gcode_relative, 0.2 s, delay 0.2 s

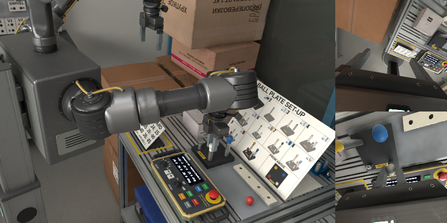R 551 -246 100, 0 0 -100, -20 -98 0, 23. L 551 189 377, 0 0 -100, 0 -100 0, 110. Base. Camera -219 -889 862, 54 65 -53, 79 -61 6

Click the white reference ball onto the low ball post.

T1 G91 G1 X0.3 Y0.0 Z-5.6 A0.0 B0.0 C0.0 S0.0
